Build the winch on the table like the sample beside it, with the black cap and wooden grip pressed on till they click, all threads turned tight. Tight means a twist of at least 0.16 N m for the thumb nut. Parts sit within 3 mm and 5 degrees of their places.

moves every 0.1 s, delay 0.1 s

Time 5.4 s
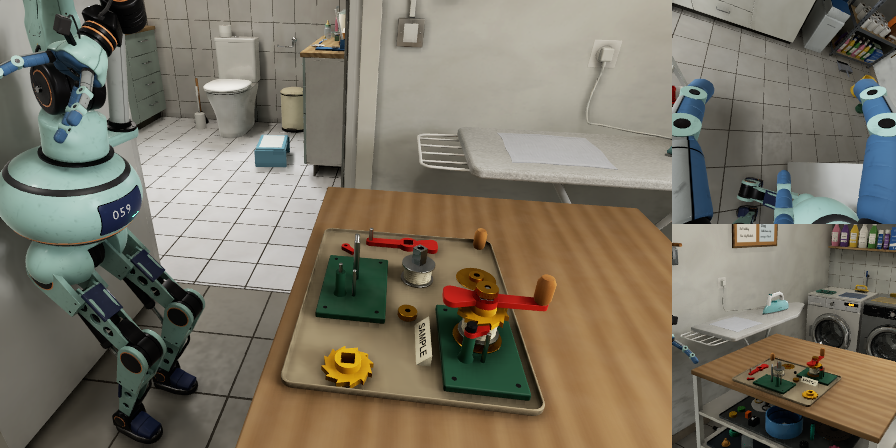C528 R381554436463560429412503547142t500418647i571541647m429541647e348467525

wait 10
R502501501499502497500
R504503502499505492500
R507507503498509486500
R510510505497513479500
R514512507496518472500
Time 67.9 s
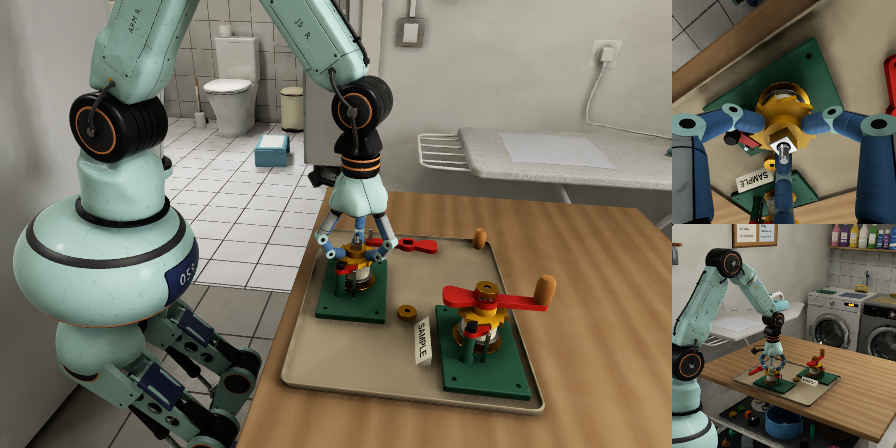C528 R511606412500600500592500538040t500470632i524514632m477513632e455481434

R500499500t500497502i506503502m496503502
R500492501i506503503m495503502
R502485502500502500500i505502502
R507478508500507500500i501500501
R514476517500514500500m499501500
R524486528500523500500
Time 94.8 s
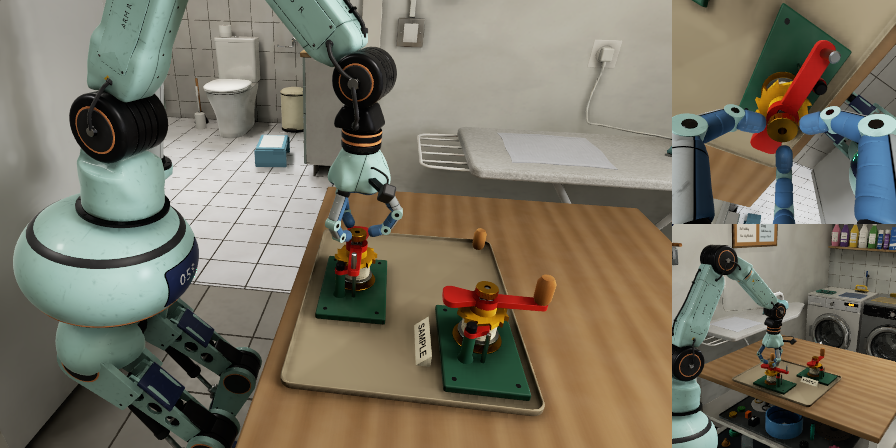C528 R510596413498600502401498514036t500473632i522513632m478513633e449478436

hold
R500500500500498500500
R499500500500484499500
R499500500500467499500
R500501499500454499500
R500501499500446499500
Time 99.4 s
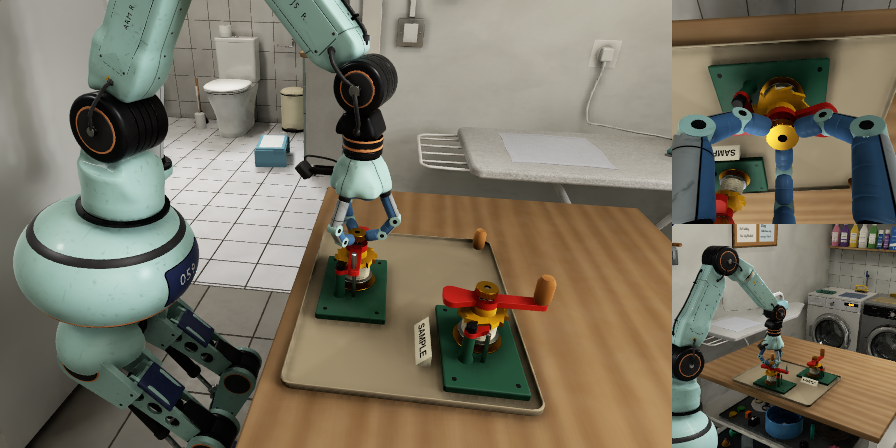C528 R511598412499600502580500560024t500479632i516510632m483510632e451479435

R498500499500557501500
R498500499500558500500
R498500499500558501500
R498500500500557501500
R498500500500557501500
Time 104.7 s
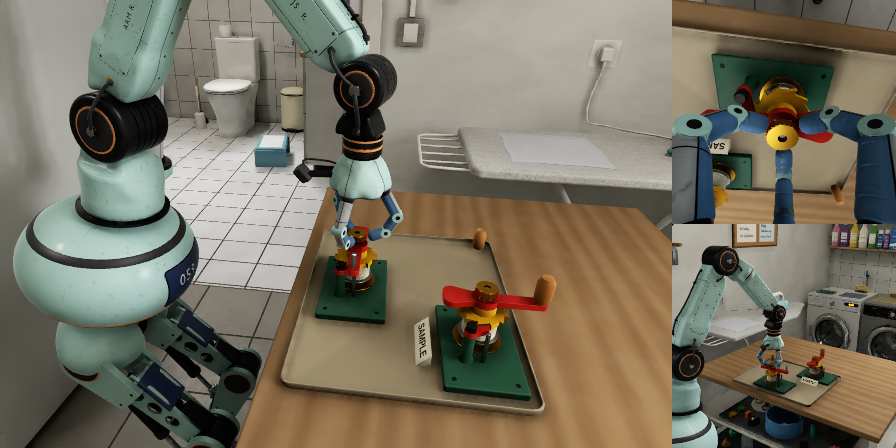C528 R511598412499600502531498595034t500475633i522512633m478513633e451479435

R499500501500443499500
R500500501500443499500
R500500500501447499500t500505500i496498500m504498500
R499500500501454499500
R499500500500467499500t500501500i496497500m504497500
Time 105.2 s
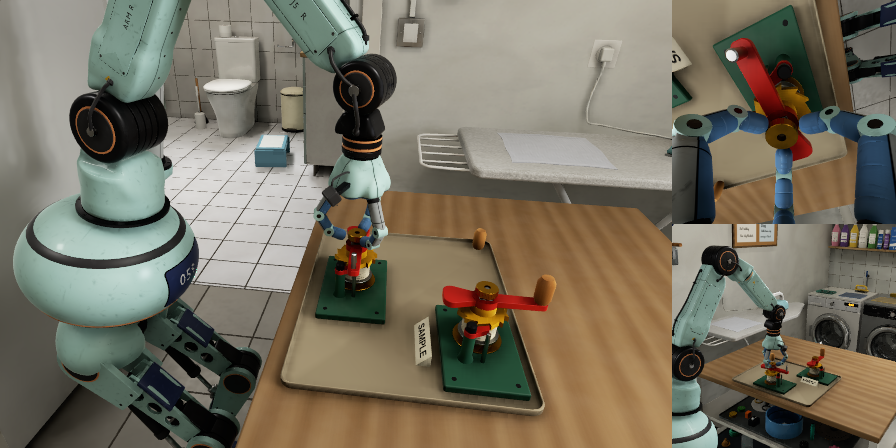C528 R511598413498600502435497576031t500476633i520512633m479512633e451479435

R499500500500485500500t500499500i496497500m504497500
R500500501500496500500i496497500m504497500
Ri499500500m501500500
Rt500504498i496498497m504498497
R500500500500509500500t500507496i493496494m506497495
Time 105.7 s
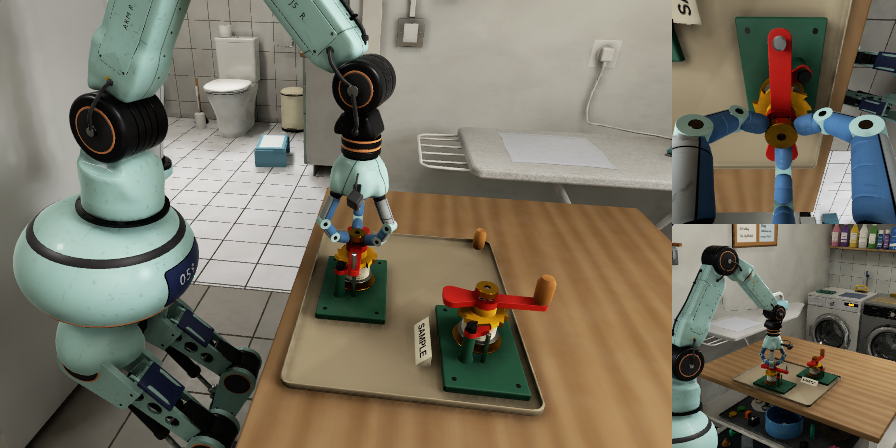C528 R511598413498600502420498560027t500475633i517510633m483509633e451479435

R500500500500525500500i492496494m507496495
R501500500499540501500i492496495
R501500500499551501500
R501499500500555501500t500506497i492496495m507495495
R500499499500557501500t500507497i491495495m508495495
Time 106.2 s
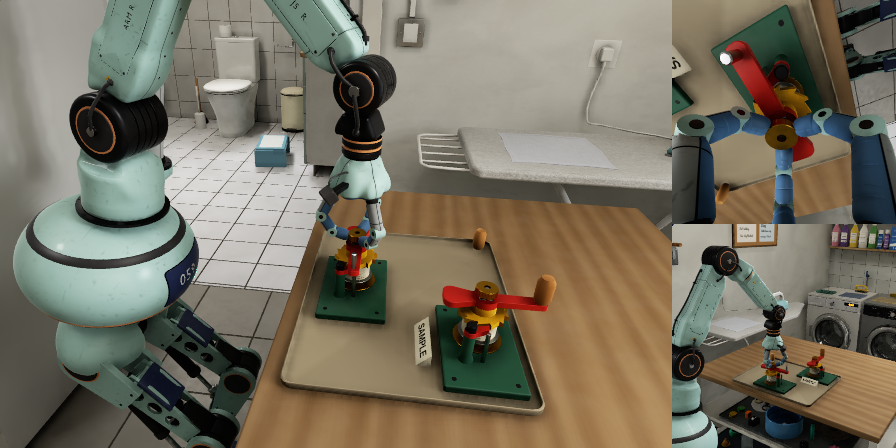C528 R511598413499600502473498596024t500477632i517509632m484509632e451479435

R500500499500557501500t500508496i490494493m509494494
R500500499499558501500t500507496
R499499499499558501500
R499499499500557501500
R499500499500557501500
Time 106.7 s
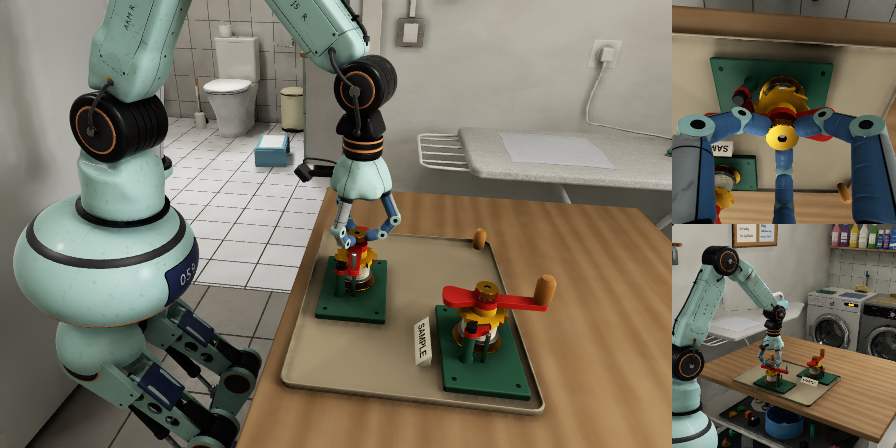C528 R511598413499600501572500569024t500478632i516509632m484510632e451479435

R498500499500557501500
R498499499500557501500
R498499499500558502500
R497500499500558502500
R497500500500557501500
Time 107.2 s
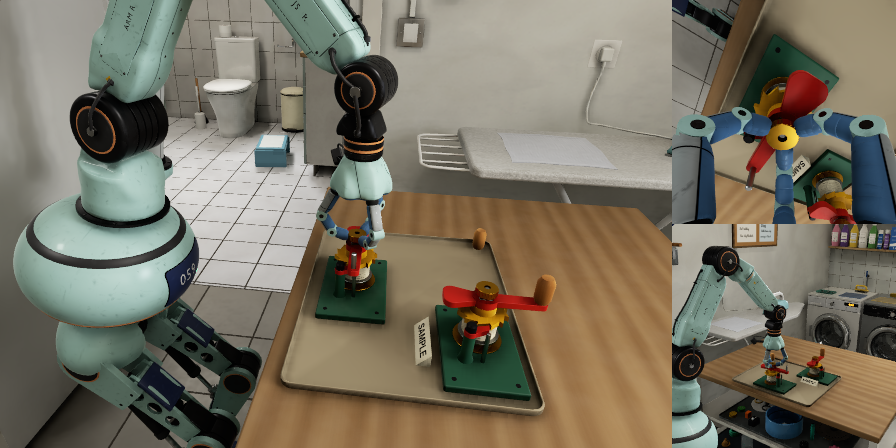C528 R511598412498600502595502469024t500478632i517509632m484510632e451479435

R497499500499557501500
R497499500499557501500
R497500501500557501500
R497500501500558501500
R498499502500558501500
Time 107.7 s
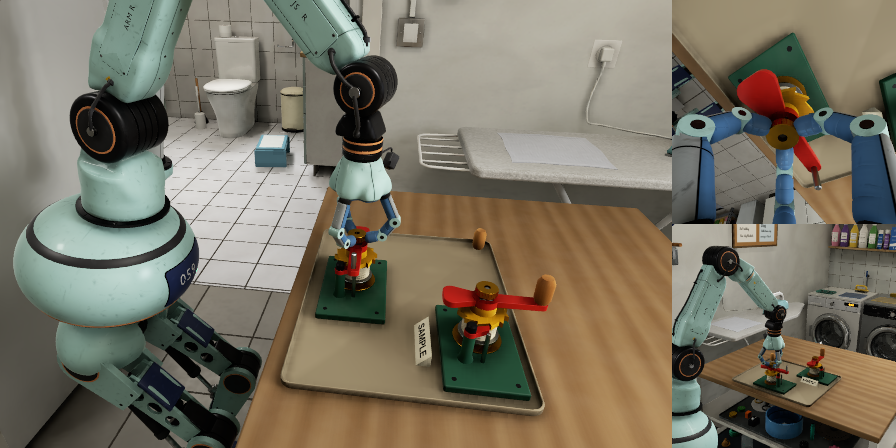C528 R511599412499600502518502402024t500478632i517509632m485510631e451479435

R498499502499558501500i488495494
R498500502499557501500
R499500502500557501500
R499499502500557501500
R499499502499557501500
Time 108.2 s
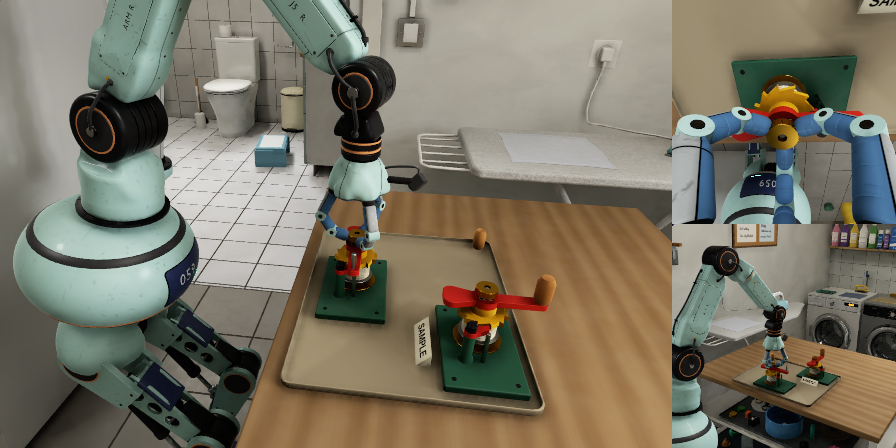C528 R511599412499600502421500439024t500478632i517509632m484509631e451479435

R499500502499553501500
R500500502500547501500
R500499501500533501500
R500499501500515500500
hold
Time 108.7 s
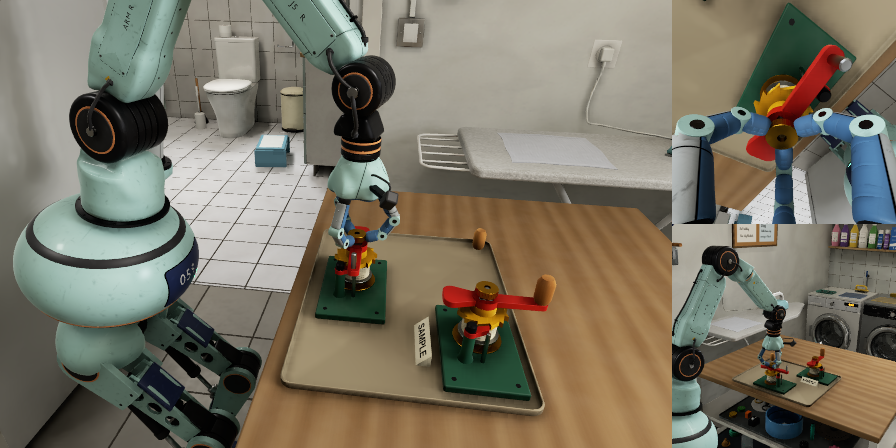C528 R510599412498600502401498512024t500478632i516509632m484509632e451479435

R500500501500500500500
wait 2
Rt500503499i494497497m504497498
Rt500500501i499500500m501500500
Rt500498500i502501500m498501500
Rt500496500i503502500m496502500
Rt500496499
R500500500i502501500
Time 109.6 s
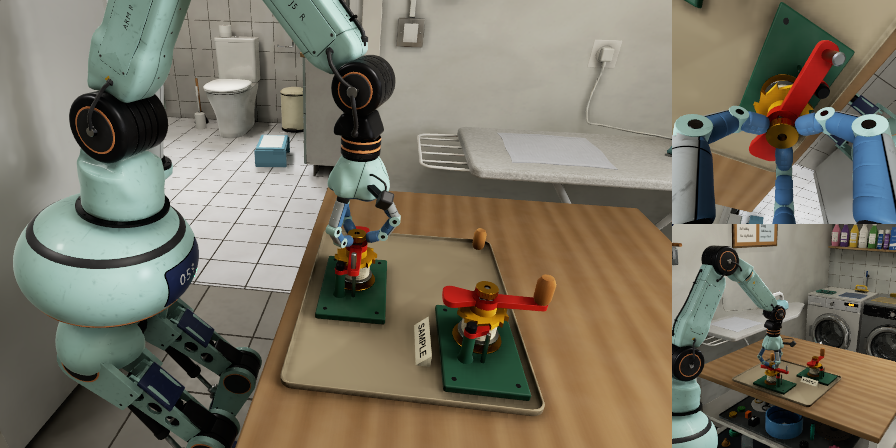C528 R510599413499600502401498516028t500475633i519510633m482510632e451479435

Rt500500499
Rt500501500i502501500m498501500
R500500500500491500500
R500500500500475500500t500501501i501501500
R499500500500460499500m499501500
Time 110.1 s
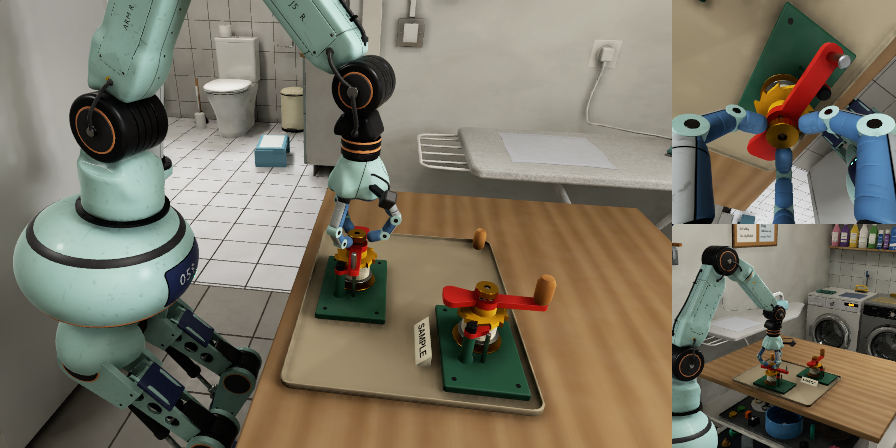C528 R510599413498600502400498498034t500474632i522512633m479512632e451479435

R499500499501450499500
R500500499501445499500
R500500499501443499500
R500500499500442499500
R500500499500442499500
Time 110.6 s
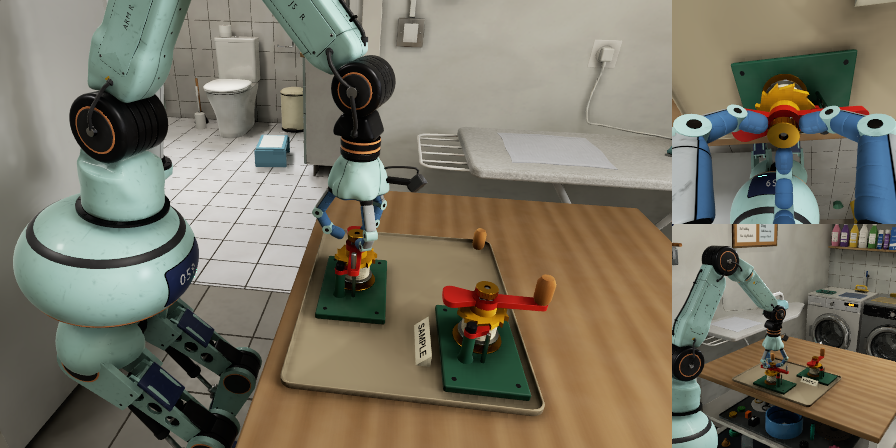C528 R510599412498600502450501414035t500474633i522512633m478513632e451479435

R501500500501443499500
R501500500501444499500
R501500499501443499500
R501500499501442499500
R501500500500443499500
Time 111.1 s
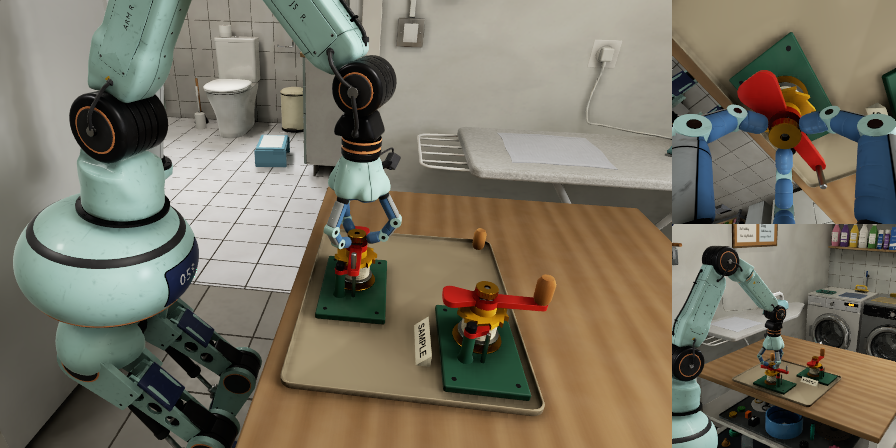C528 R511599412498600502552503415035t500474633i522512633m478513632e451479435

R501500500500442499500
R500500501501443499500
R500500500501444499500
R501500500501443499500
R501500501500443499500
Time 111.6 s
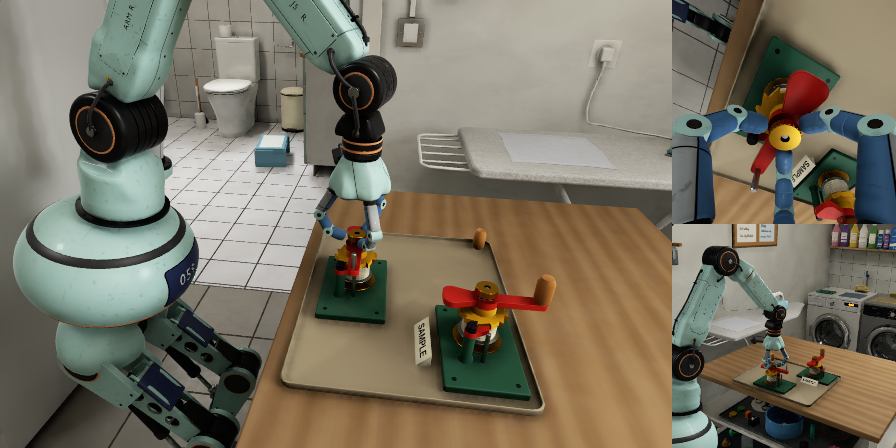C528 R511598412498600502600501506035t500474633i522512633m478513632e451479435

R500500501500442499500
R500500501501442499500
R500500501501443499500
R500500500500443499500
R499500500500443499500
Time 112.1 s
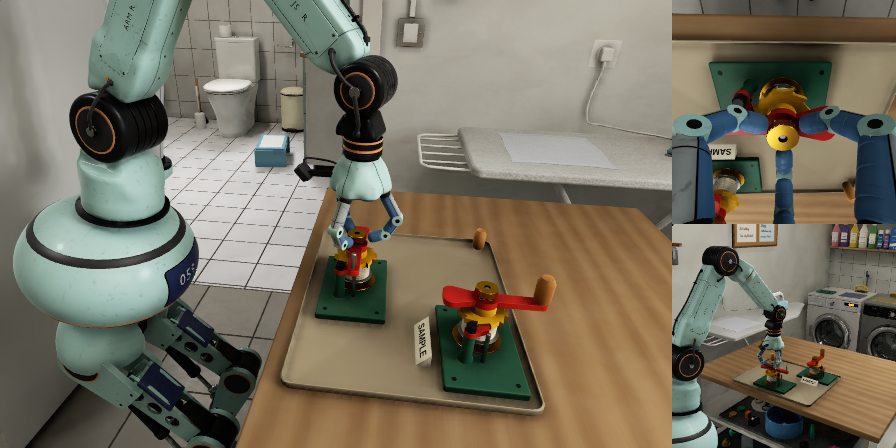C528 R511599412498600502541499591035t500474633i522512633m478513632e451479435

R499500501501443499500
R500500501501442499500
R500500500500443499500
R499500500500447499500t500505500i496498500m504498500
R499500500501454499500
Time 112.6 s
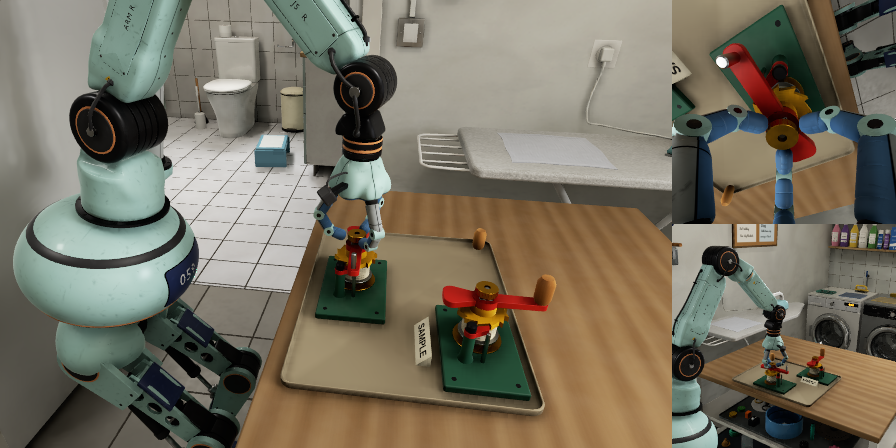C528 R511599413498600502448498586035t500474633i522512633m478513632e451479435

R500500500501468499500t500502500i496498500m504498500
R500500500500485499500t500499499i496497500m504497500
Ri498499500m504497500
Rt500500499i499500499m500499500
R500500500t500504498i496498497m503499497
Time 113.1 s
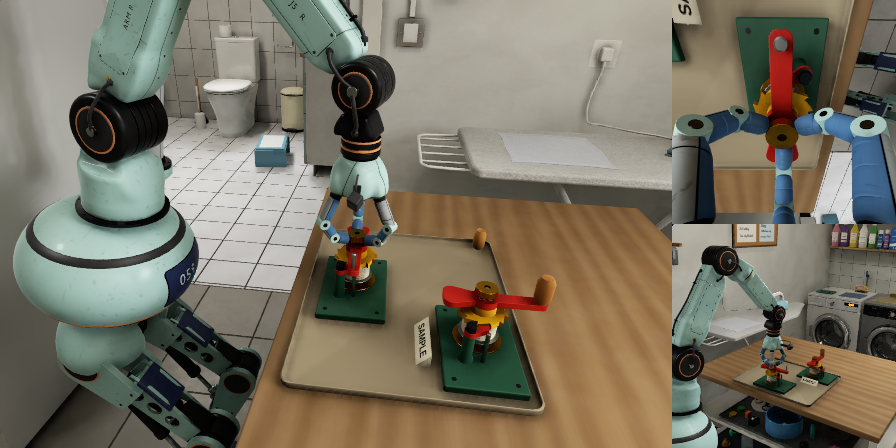C528 R511598413499600502420498560027t500476633i518510633m483509633e451479435

R500500500500509501500t500507497i492496495m506497495
R500500500500525501500i492495495m507497495
R500500500500540501500t500506498
R500500500499551501500m506496497
R501500500499556501500i491495495m507495496
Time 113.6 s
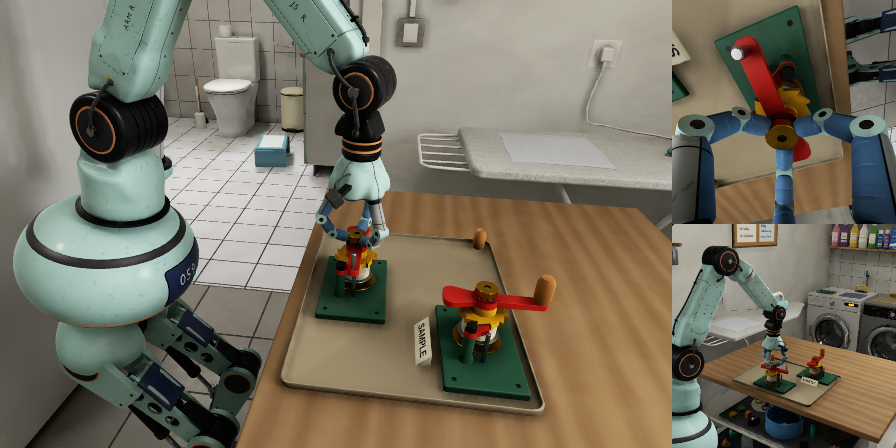C528 R511599413498600502463498593024t500478632i517509632m484510631e451479435

R500500500500557501500t500507497i490495494m509494495
R500500499500557501500t500508496i489494493m510494494
R500500499499557501500
R500500499499558501500
R499500499500557501500t500507497
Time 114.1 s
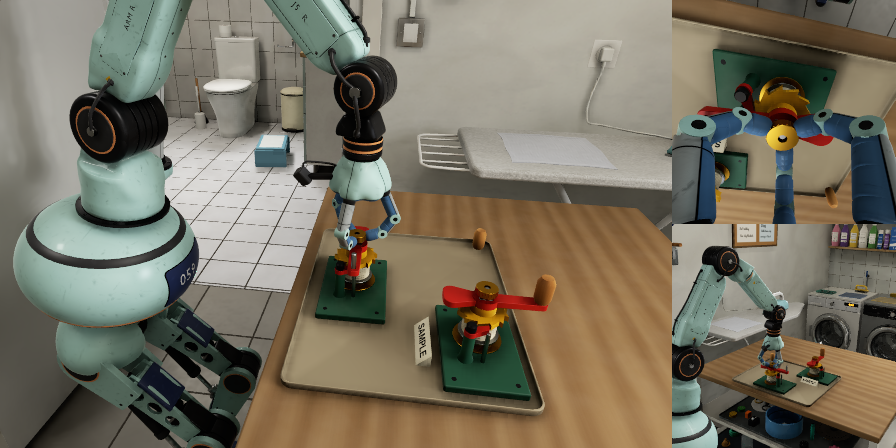C528 R511599413499600501555500583024t500479632i516510632m484510632e451479435

R499500499500558501500
R499500499500557501500
R499500499500558501500
R498500499500557501500
R498500499500557501500
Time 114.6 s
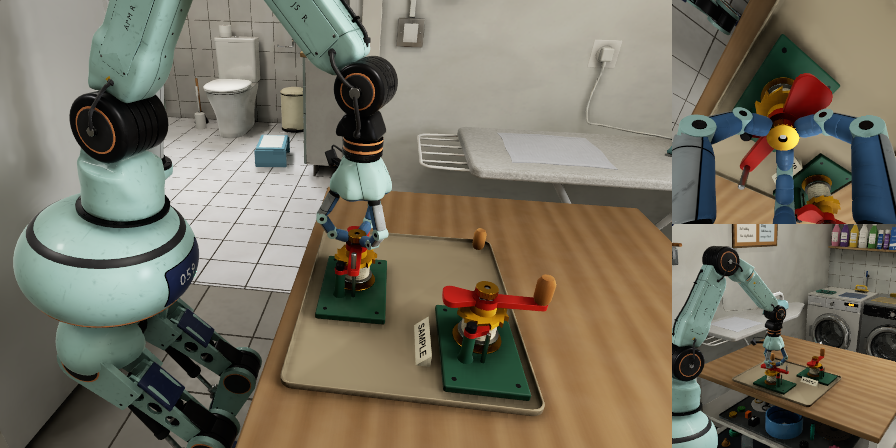C528 R511599412499600502599502490024t500479632i516510632m484510632e451479435

R498500500500557501500
R498500500500557501500
R498500500499556501500
R498500500499557502500
R498500501500558501500
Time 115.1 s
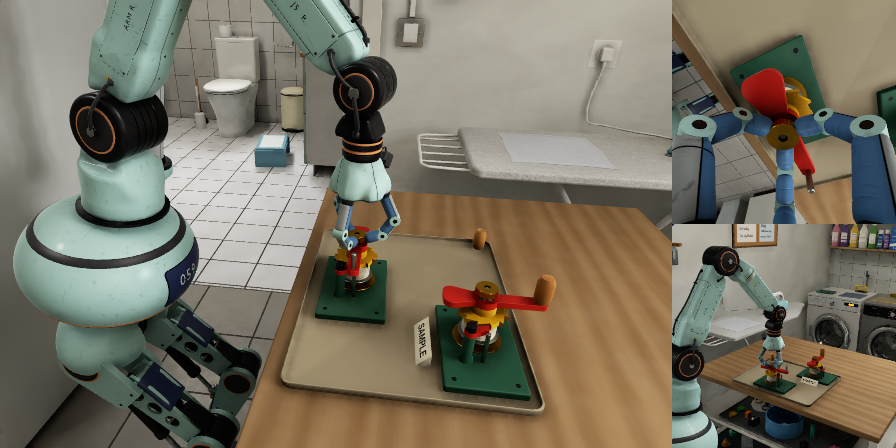C528 R511599412498600502528502404024t500479632i517510632m485510631e451479435

R498500501500557501500
R498500501500557501500
R498500501499558501500
R498500502499558501500
R499500502500557501500t500507496m508493495
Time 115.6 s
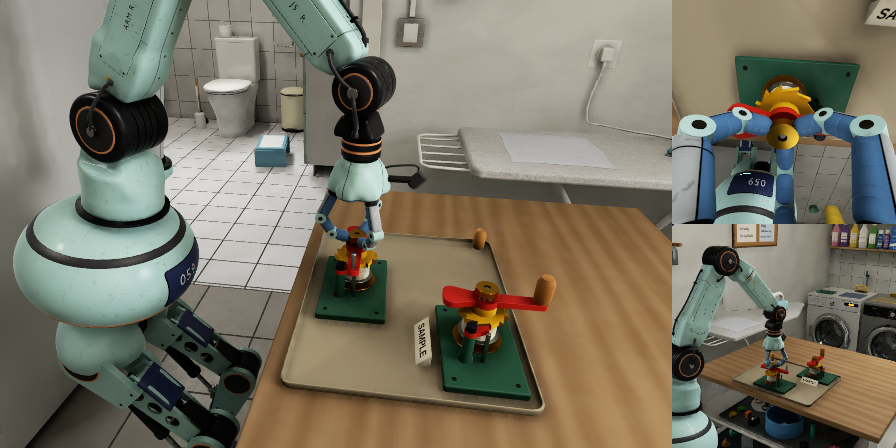C528 R511599412499600502428500430024t500479633i517509632m485510631e451479435

R499500502500557501500
R499500502499553501500
R500500501499546501500
R500500501500532501500
R500500501500515501500
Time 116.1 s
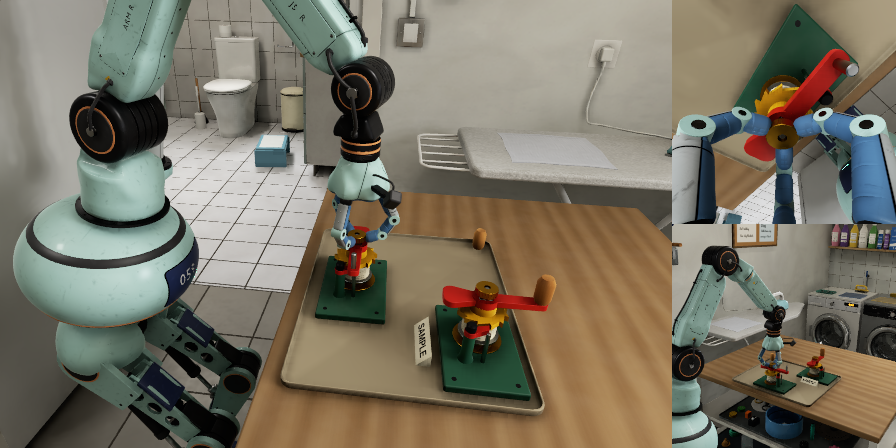C528 R511599412499600502401499511024t500478633i517509632m484509632e451479435

Rt500507496i490495494m507494495
R500500501500500500500t500506497i491496495m506495496
Ri490495494m507494495
Rt500503498i494497497m504497497
Rt500501500i499500500m501500500
Rt500498500i502501500m498501500
Rt500496500i503502500m496502500
Ri503502500
Ri502501500
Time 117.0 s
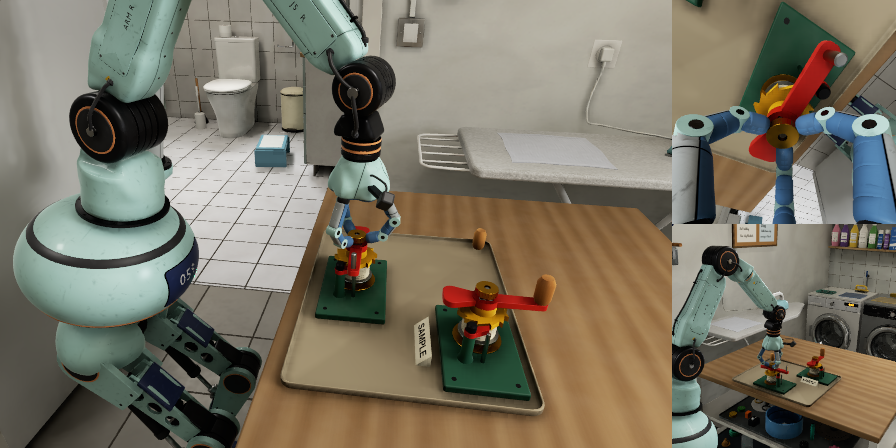C528 R511599413498600502401498515028t500476633i519510633m483510632e451479435

Rt500500499i502501500m497501500
Rt500501500m498501500
R499500499500492500500i501501500
R499500499500477500500
R500500500500462499500
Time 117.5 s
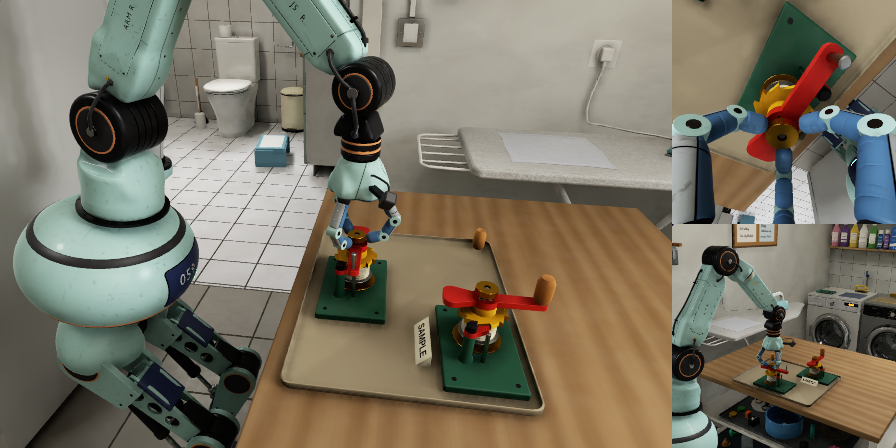C528 R510599412498600502400498499034t500474633i522512633m479512632e451479435

R500500500501453499500
R500500499501448499500
R500500499501446499500
R500500499500447499500
R500500500500446499500
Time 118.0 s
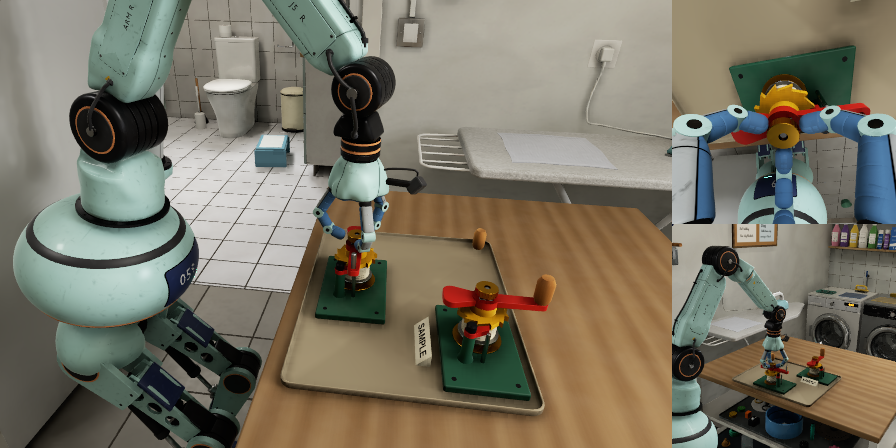C528 R510599412498600502443501418034t500475633i522512633m479512632e451479435

R500500500501446499500
R500500499501447499500
R501500499501447499500
R501500500500446499500
R501500500500446499500
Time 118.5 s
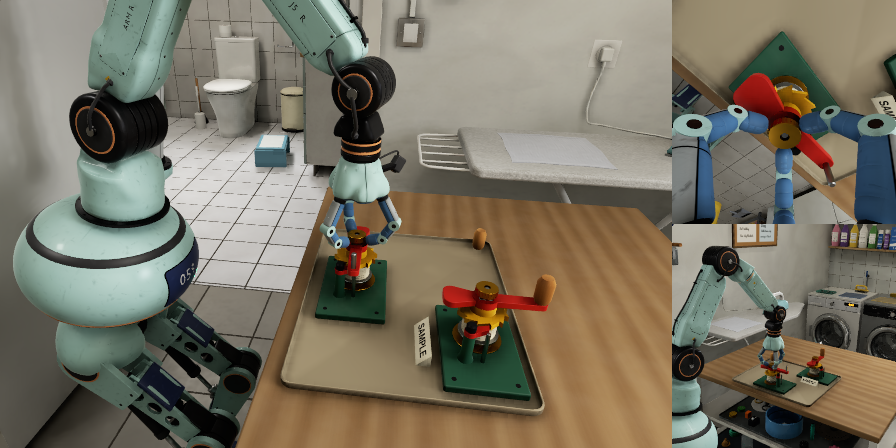C528 R511599412499600502540502408034t500475633i522512633m479512632e451479435

R501500500501446499500
R500500500501450499500t500505500i495498500m504498500
R500500500500457499500
R500500500500470500500t500505500i495497500
R500500500500486500500t500504500i500499499m504498500
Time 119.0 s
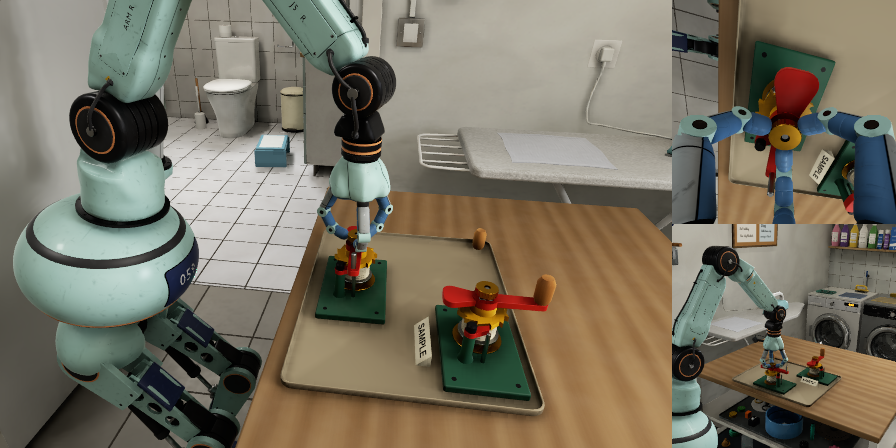C528 R511599412498600502595502468027t500479633i519512634m481511632e451479435

Rt500501499i495496497m504498498
Rt500507495i487491491m512493492
Rt500510493i483490488m515491489
R500500500500509500500t500510493i483490488m515491489
R499500500500524500500t500509494i484492489m513492491
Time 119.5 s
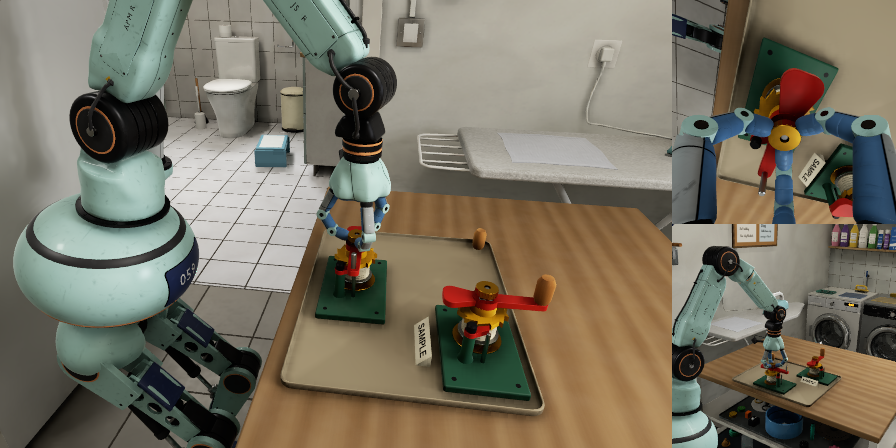C528 R511599412499600502595502470024t500480632i518510632m483509631e451479435

R499499500500539501500i485492490m513493491
R499499500500548501500t500509494i484491489m514492490
R499499500499554501500t500511493i482490487m516491488
R499499500499555501500t500513492i480489485m518490486
R499499500500554501500t500513491i479489484m519490485
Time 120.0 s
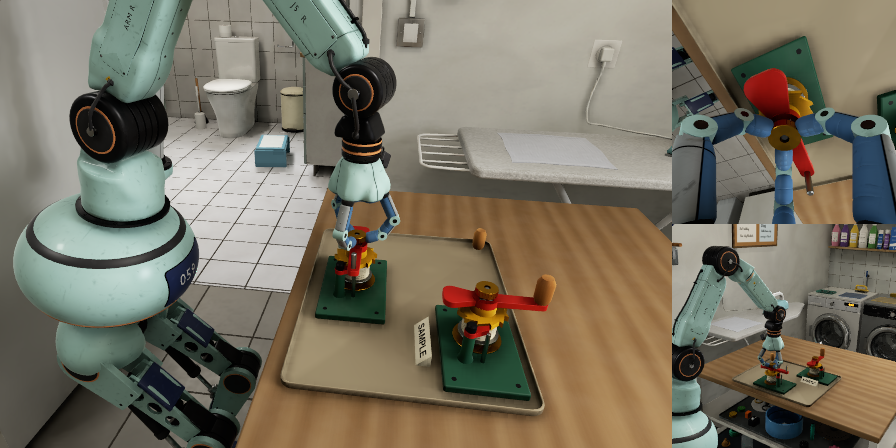C528 R511599412498600502534502406023t500481632i518510632m484509631e451479435

R498499500500555501500
R498499500500555501500
R498499500499555501500
R498499500499555501500
R498499501500555501500
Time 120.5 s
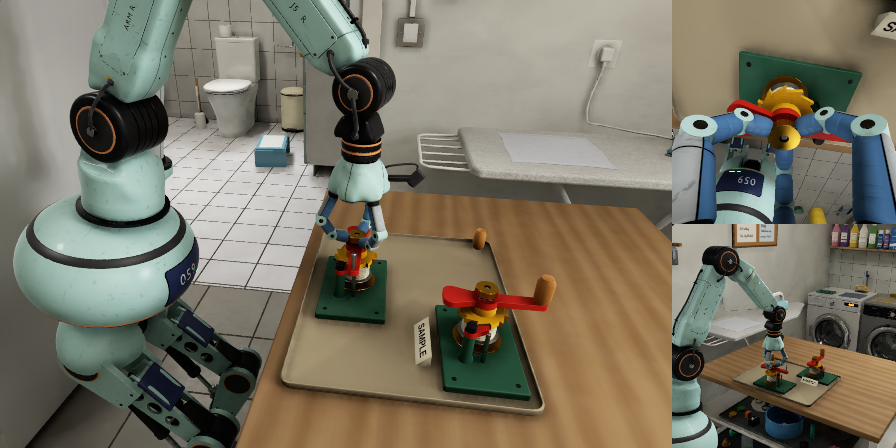C528 R511599412499600502437500423023t500480632i519508632m485510631e451479435

R499499500500552501500t500514491m516489486
R499499500500545501500i476493485m515487487
R499499500500531501500
R498499500500515501500
Ri477497485m513483486
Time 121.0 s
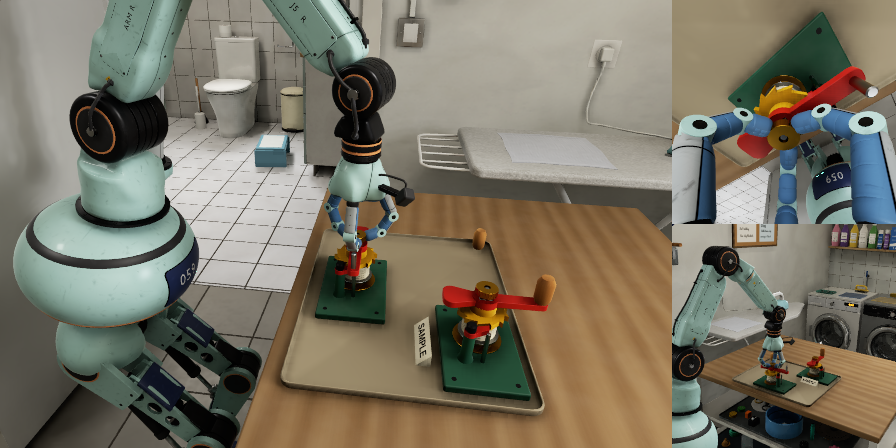C528 R511599412499600502402499478023t500480632i519505631m487513631e451479435

hold
Ri476498485m512482486
R498500500
R498501500
R498502501t500508496i488496494m508492494
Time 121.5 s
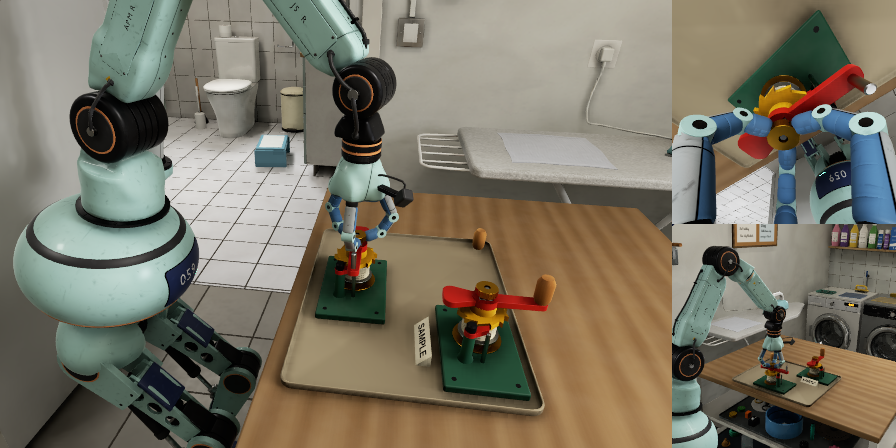C528 R511599412498600502402499479023t500480632i518506631m487512631e451479435

Rt500501500i500499500m501500500
Rt500498500i502500500m499501500
Rt500496500i503502500m497502500
R499502500m496502500
R500501500500500500500
R500500500i501501500
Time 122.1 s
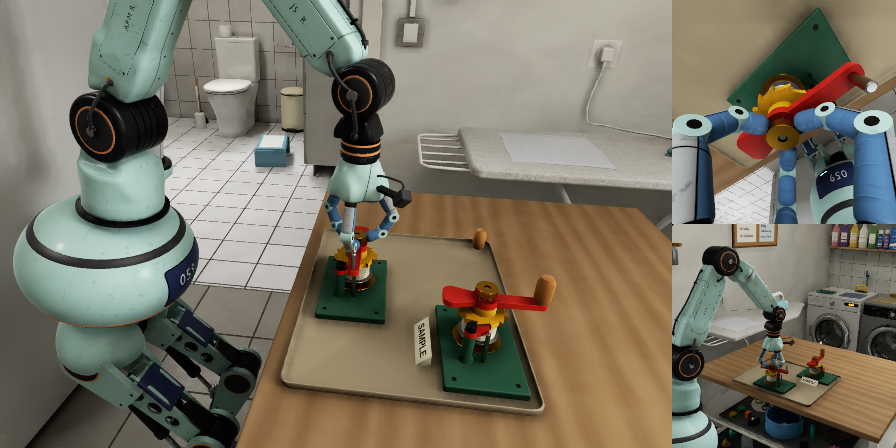C528 R510600413498600502402499480031t500475632i522507632m484514631e451479435

Ri500502500m497500500
R500498500i500504501m496499501
R500495500
R503490502t500501500i499503500m498498501
R510484505500499500500
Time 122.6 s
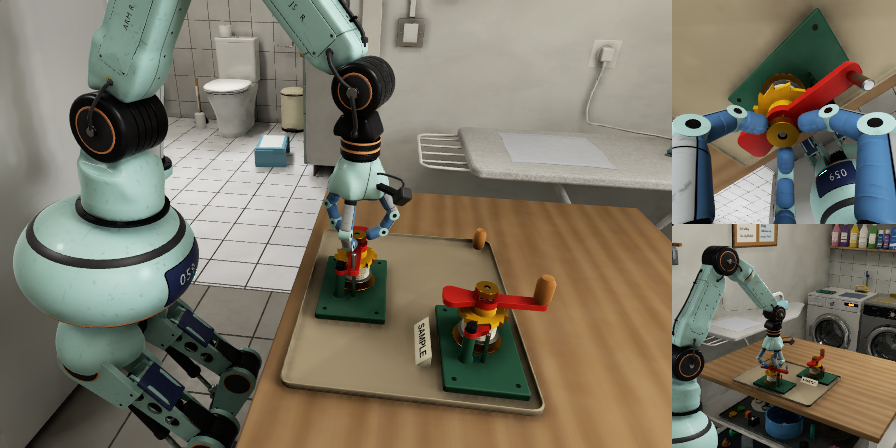C528 R510598413498600502402499480034t500475632i522511632m480514632e451479435

R522484511500498500500i499501500
R536492518500497499500
R547502523499496499500
R553510526499496500500
R555514528500496499500
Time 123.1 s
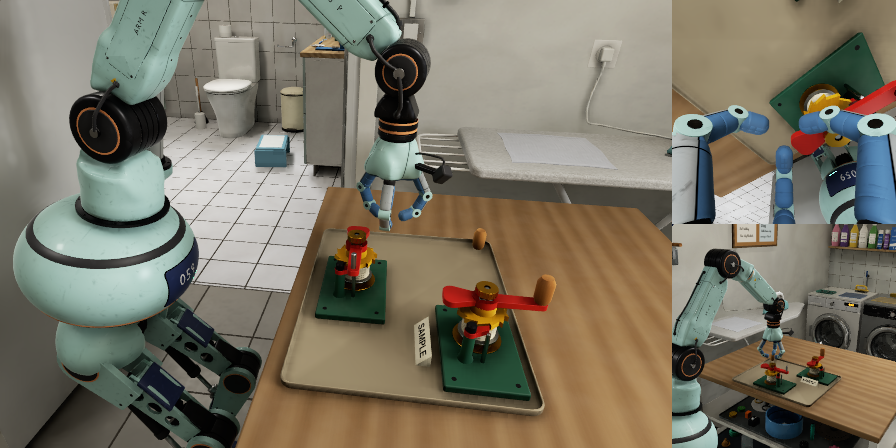C528 R528594421499600501403499475033t500475632i522512632m479512632e457482437

R556515529500495499500
R556515528500495499500
R555515528500496499500
R553515527500496498500
R549514525500496498500
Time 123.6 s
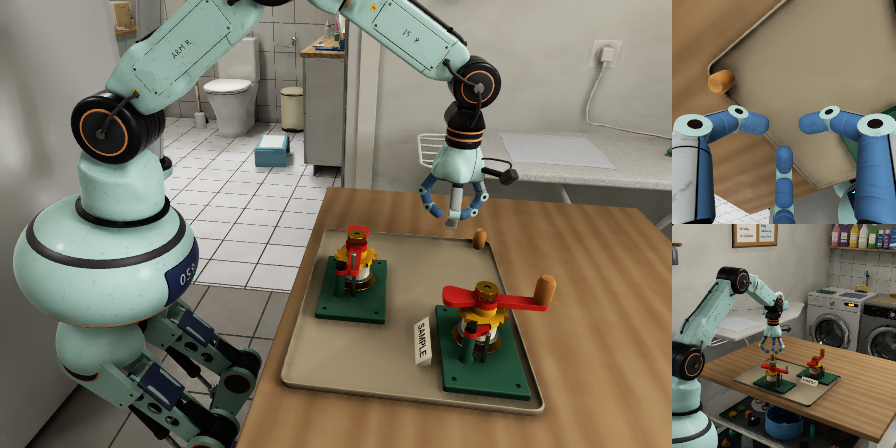C528 R561603438499600500406499466033t500475632i522512632m479512632e483505443

R539512519500496499500
R527509513
R515505507500499499500
hold
hold
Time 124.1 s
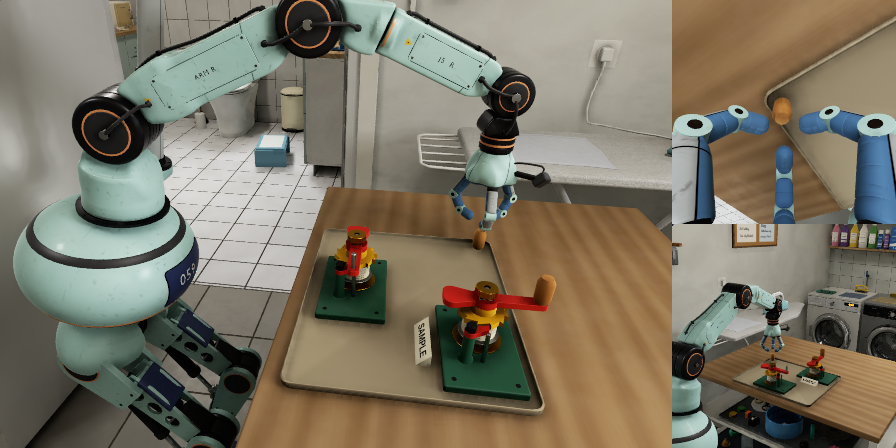C528 R574607445499600500407499462033t500475632i521512632m479512632e491518446

hold
hold
R501503499
R501507499
R500512500
R500515500
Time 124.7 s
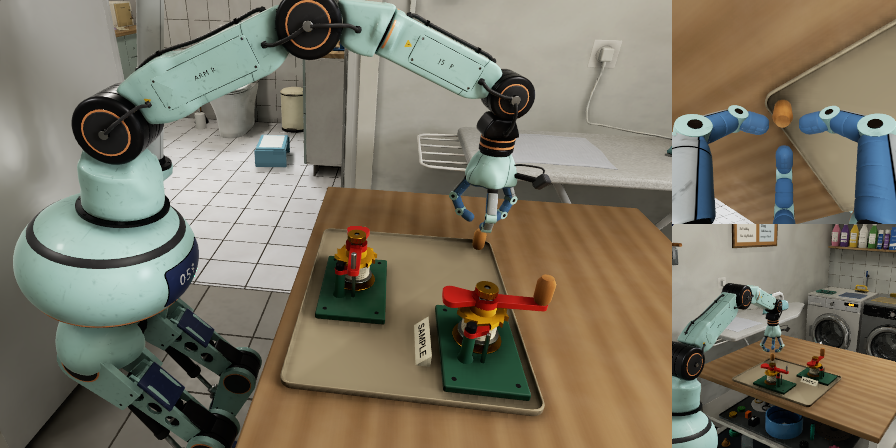C528 R574609444500600500407500462033t500475632i521512632m479512632e492519445

R500513500
R500508500
R500504500
hold
hold
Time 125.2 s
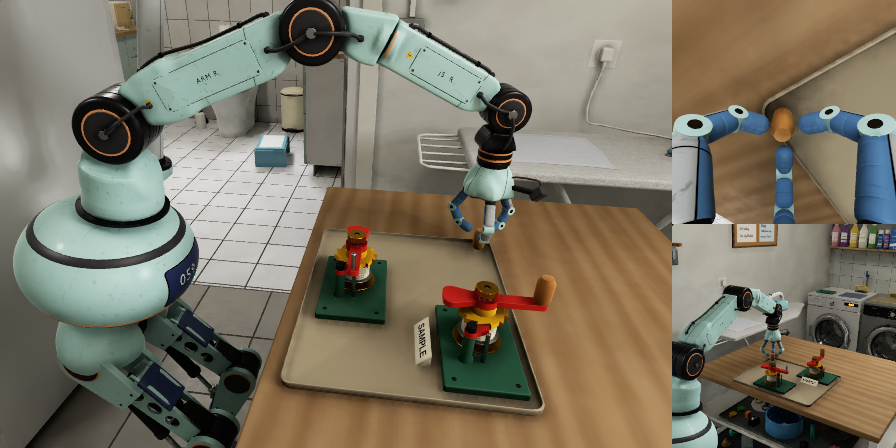C528 R574614445500600500407500462033t500475632i521512632m479512632e493521445

Rt500504500i496498500m504498500
hold
Rt500504500i496498500m504497500
Rt500503500i496498500m504497500
Rt500503500i496498500m504497500
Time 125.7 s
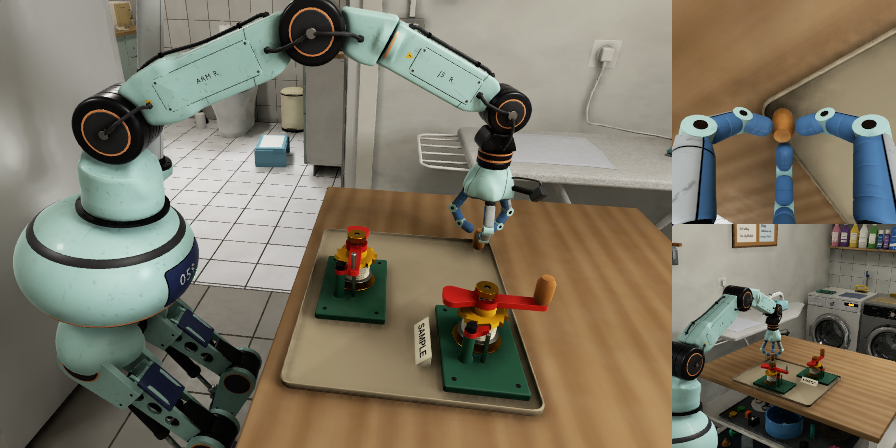C528 R574614445500600500407500462023t500480632i517510632m483510632e493521445

Ri496498500m504498500
Rt500503500i496498500m504498500
Rt500504500i496498500m504498500
Rt500500499i498499499m502499499
Rt500503497i494496495m506497495
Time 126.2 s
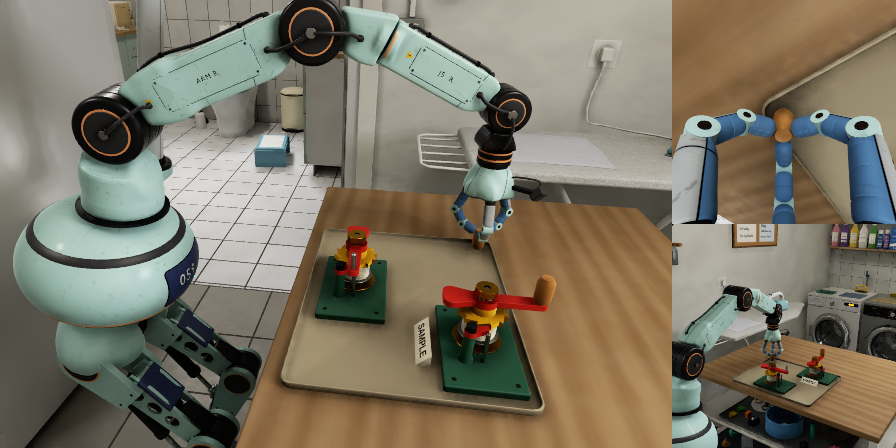C528 R574614445500600500407500462017t500482633i514508634m486508633e493521445

Rt500506495i490494492m510494492
Rt500508496i489494492m511494492
Ri490494492
hold
hold
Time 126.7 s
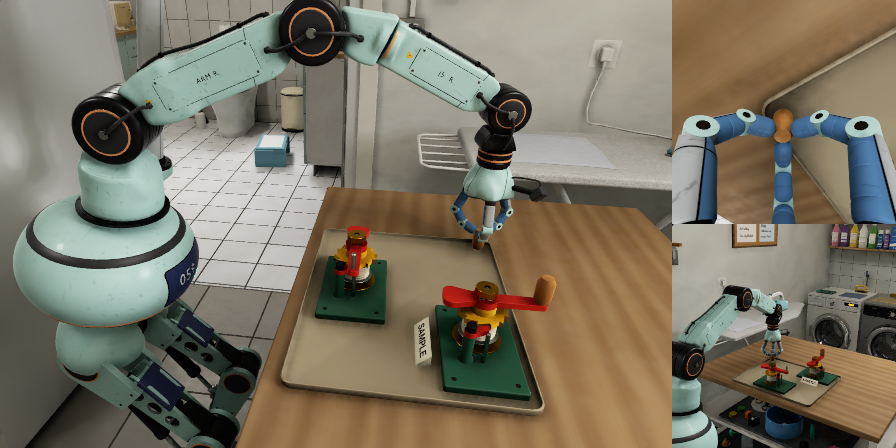C528 R574614445500600500407500462017t500482632i514508633m486507633e493521445

R500497499i490493492m512495492
R498494498
R491488493
R482482487
R471479478
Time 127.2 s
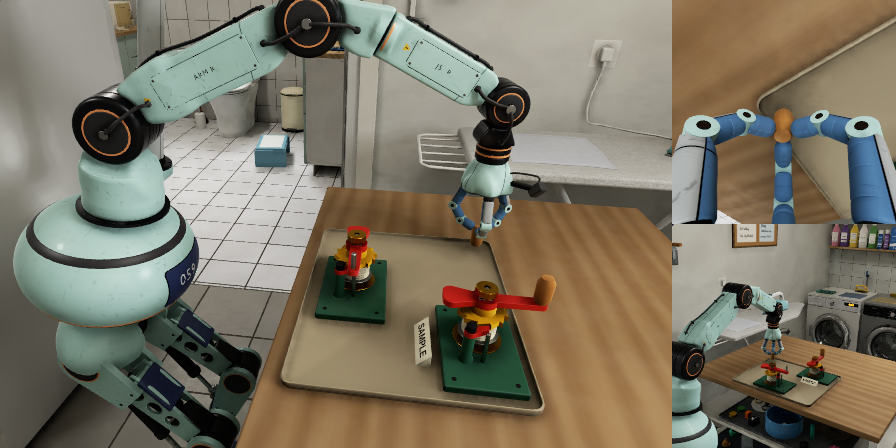C528 R571610442500600500407500462017t500482633i514508633m486507633e491518445

R461479470500501500500
R456479466
R455478465
R455479465500501501500
R454479464
